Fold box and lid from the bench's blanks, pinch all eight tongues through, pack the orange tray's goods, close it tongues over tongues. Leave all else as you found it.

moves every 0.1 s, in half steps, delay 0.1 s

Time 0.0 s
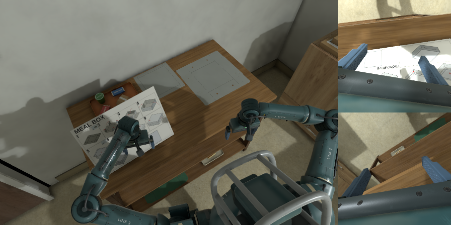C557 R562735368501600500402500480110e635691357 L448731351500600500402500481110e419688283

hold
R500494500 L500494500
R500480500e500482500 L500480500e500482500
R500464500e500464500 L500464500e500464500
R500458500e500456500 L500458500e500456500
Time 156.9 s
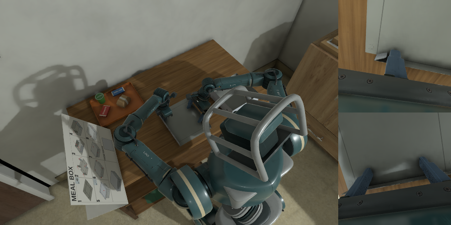C557 R513769419468593481449500586100e605712431 L471768413500600501552501414000e440694348

L499502513
L505500515
L506500520
L504500525
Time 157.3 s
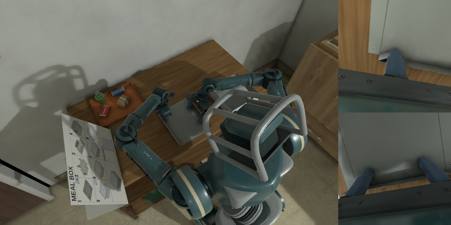C557 R513769419468593481449500586100e605712431 L471768415500600500552500414000e441694349

L497502527
L494500524
L499496510
L504488496
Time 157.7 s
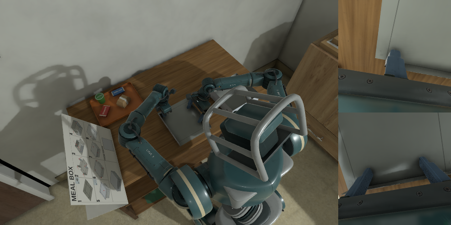C557 R513769419468593481449500586100e605712431 L471768420500600500552500414000e444696353

L504466493
L501448490
L494458456
L487480414500500497500
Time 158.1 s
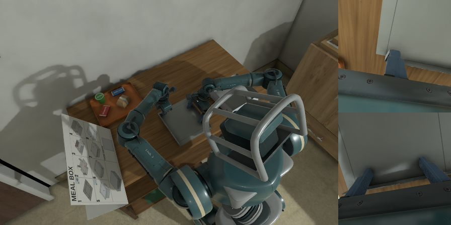C557 R513769419468593480449500586100e605712431 L471761419500600500552500414000e443692351

L486492394
L491494391500500497500
L507498392500500497500
L523504393500500497500e466492431
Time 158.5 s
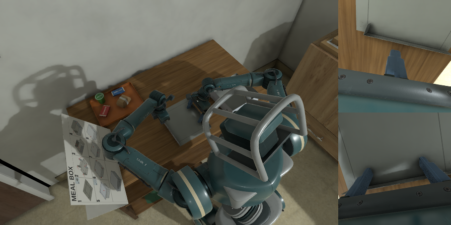C557 R513769419468593480449500586100e605712431 L469757399501600501552501414000e432688335

L544508402500500497500e480492451
L561512410500500497500e489496471
R501516501 L573516421500500497500e497500492
L574516432
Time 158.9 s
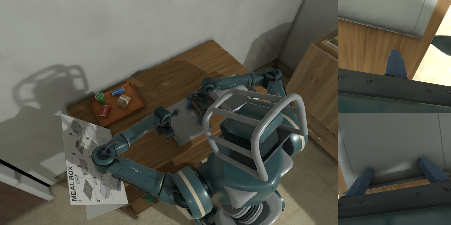C557 R513769419468593480449500586100e605712431 L478758378503600503552501414000e426687324

L549512458
hold
L501502499500500497500
hold
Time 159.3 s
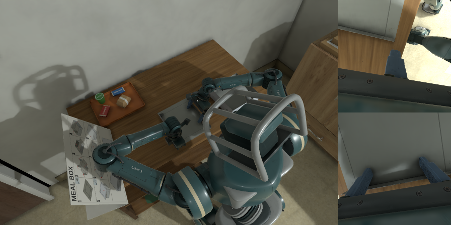C557 R513769419468593480449500586100e605713431 L489760369504600503552501414000e427687326

hold
hold
hold
L499502504
hold
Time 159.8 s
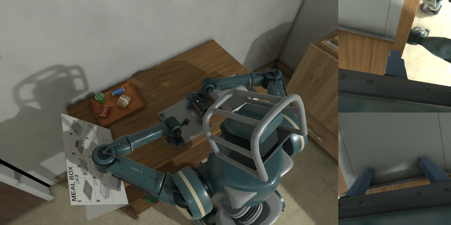C557 R513769419467593480449500586100e605713431 L489760369505600503552500414000e427688325

hold
hold
L502532504
L507560507
L518548513508500497500
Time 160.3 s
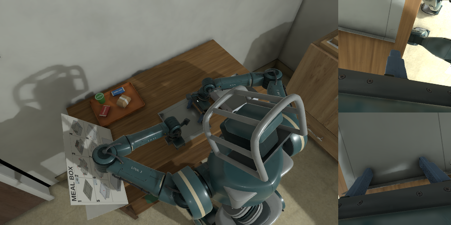C557 R513769419467593480449500586100e605713431 L489762369505600503552500414000e427689326

L525516520518500495500
L524500525524500503500
L520498529525498512500
L515498533518498522500
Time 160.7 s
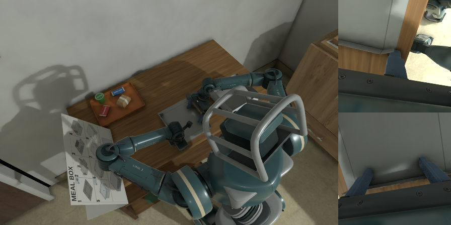C557 R513769419468593480449500586100e605713431 L493768373505599514552509415000e428693330

L510500536507498528500e551478577
L501500534493496529500
L494500524481496523500
L488498519474498511500
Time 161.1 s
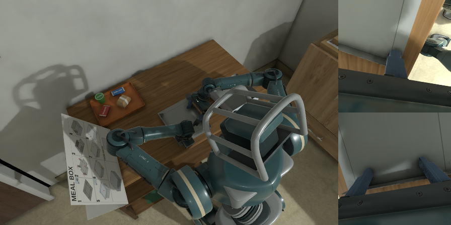C557 R513769419467592480449500586100e605712431 L495768380487597519550523417000e437689343

L486500515472498498500
L483502509478498488500
L481502509487498482500
L481498526496500478500
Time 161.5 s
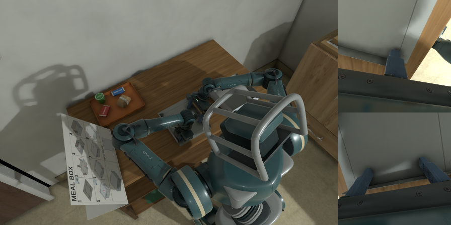C557 R513769419467592480449500586100e605712431 L493768383486599501551508415000e440690347

L485496543502500477500
L481498529504500484500
L480502504
L490502491
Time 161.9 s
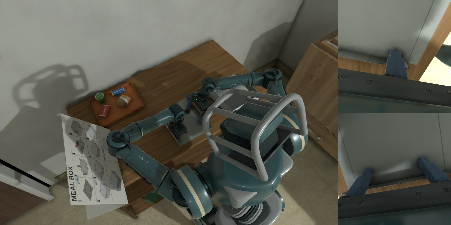C557 R513769419467592480449500586100e605712431 L488768389500600500552500415000e435693341

L501502490
L510500495
L514500499
L520500499
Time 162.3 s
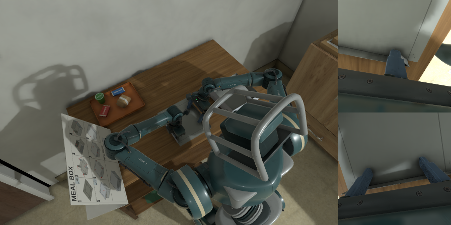C557 R513769419467593480449500586100e605712431 L488768387500600500552500415000e434693339

L522502493
L521502486
L516500482
L507496495
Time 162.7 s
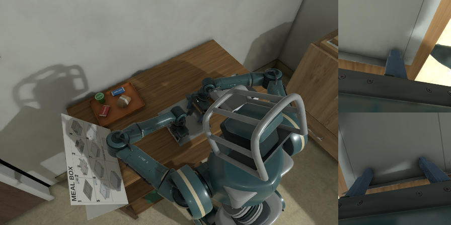C557 R513769419467592480449500586100e605712431 L492768385500600500552500415000e435693342

R501508501501500499460 L498488509500500500540
R501470501501500499460 L496466510500500500540
R502432507503500497460 L496448510501500496540
R492432541508500491460e476454505 L487456537512500478540e479490464
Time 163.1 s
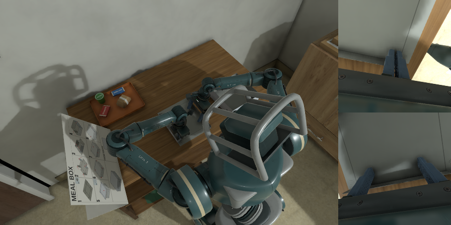C557 R513767419468593480449501586089e605711431 L493764385500600500552500415008e435691341

R483466583512500481460 L475480572522500458540
R479492606513500474460 L465502591529500448540
R480500607514500473460 L467518586529500451540
R482510608516498474460 L480538555520500469540
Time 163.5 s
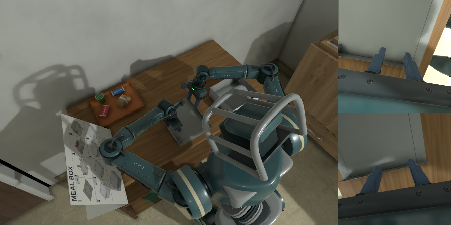C557 R510758434479597487449501586053e596704432 L488759398524596514552499414044e429695332

R483516601516498477460 L491550522509500490540
R490512564512500484465 L499538504503500500538
hold
hold
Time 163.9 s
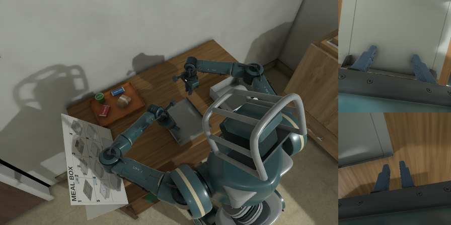C557 R507760453495600496448501586017e581702431 L485766405536591522552500414080e428704330

R501502501 L501502499
L500514500
L500524500
L500520500
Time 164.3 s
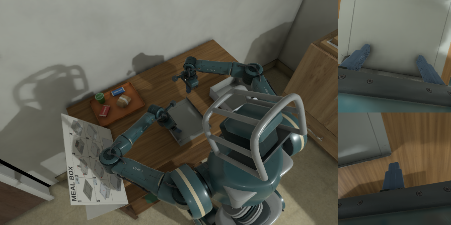C557 R507760453496600497448500586000e580702431 L485768405536591522552500414100e428704330

hold
hold
hold
R499536501500498500500
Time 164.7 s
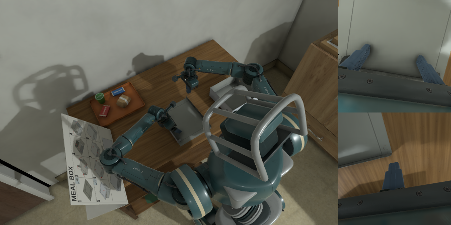C557 R507760453496600498448500586000e580702431 L485768405536590523552501415100e428705330

R494566500497498500500
R486554492489498503500
R474516484482498505500
R474500478477498498500
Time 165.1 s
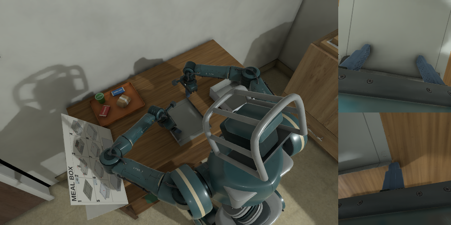C557 R505769452494600492447503585000e579706430 L485768405536590523552501415100e428705330

R478500474477498487500
R483500468483498477500
R487500464493498472500
R496500469509498473500
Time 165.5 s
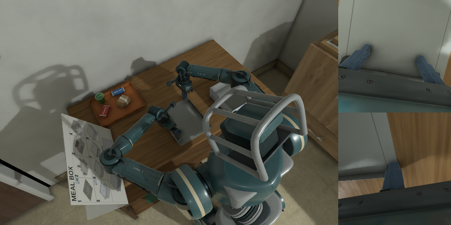C557 R501769446506598479448521583000e567708426 L485768405536590523552501415100e428705330

R505500477520498478500
R512500484526498489500
R515502489527498500500
R518504495523498510500
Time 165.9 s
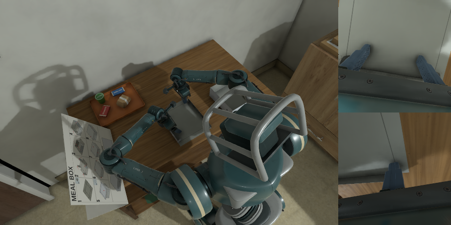C557 R502769441518598494449515585000e563705425 L485768405536590523552501415100e428705330

R518502492513498518500
R519500474504500522500
R517496458495500523500
R519498471495500514500
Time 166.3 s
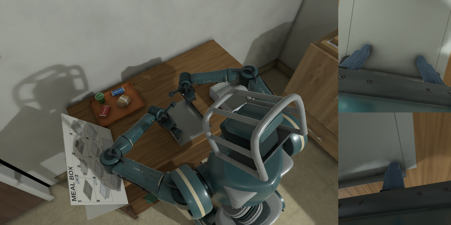C557 R506769437504600502447500585000e576704430 L485768405536590523552501415100e428705330

R518500498
R509502511
R498502511
R489502506
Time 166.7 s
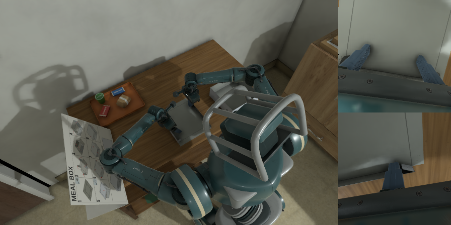C557 R509769436500600501447499585000e583704431 L485768405536590523552501415100e428705330

R483500504
R480500504
R478500509
R478500515
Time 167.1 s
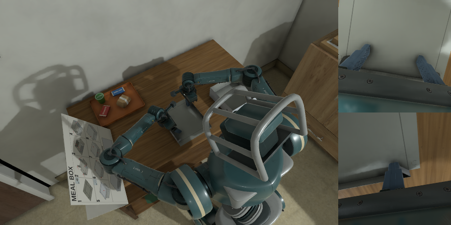C557 R505769437500600500447500585000e580704431 L485768405536590523552501415100e428705330

R481500518
R492496506
R503488494
R505462494
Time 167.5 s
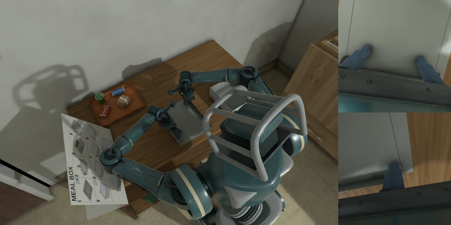C557 R503768438500600500447500585000e576704430 L485768405536590523552501415100e428705330

R508444494
R542454484499500501500e547470511 Le500504500
R581478471
R600492462499500501500
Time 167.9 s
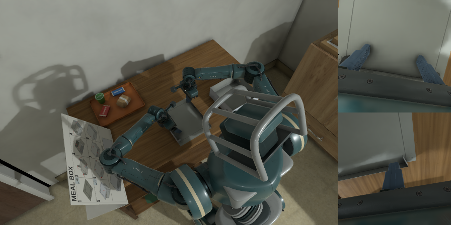C557 R506759436500600500447499585000e582699431 L485768405536590523552501415100e428705330

R600496456497500500500
R593498444496500502500
R584502430
R567506415496500502500
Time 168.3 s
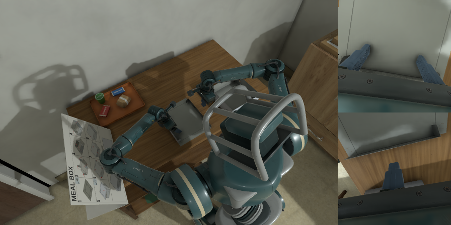C557 R529757425497600499447499585000e603698432 L485768405536590523552501415100e428705330

R550512405
R535516397497500500500e515502498
R526518401499500501500e501502501
R514510437499500501500
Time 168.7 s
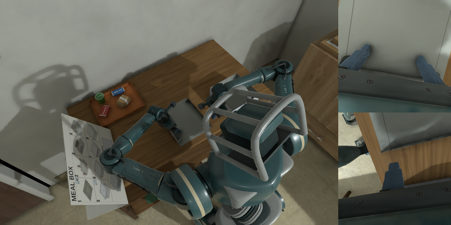C557 R539759405496600498447499585000e612699431 L485768405536590523552501415100e428705330

R505504477497500500500
R500502497
R499502501
R499508501
